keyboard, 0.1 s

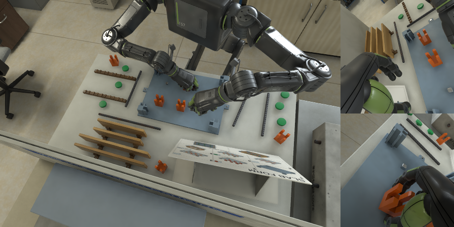R 4 889 587, 2 100 3, 95 -1 -30, 50, tips 15 14 124, 24 79 126, 7 79 125, -10 41 61, -22 41 54. L 63 724 375, -1 100 0, 99 1 -11, 49, tips 15 -15 124, 24 -79 125, 7 -79 125, -10 -40 66, -21 -39 59. Base. Camera 916, -8 89 44, 100 9 0

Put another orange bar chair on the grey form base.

R> r8 index -1 0 0 little 0 -1 1 L> d7 s2 q2 z2
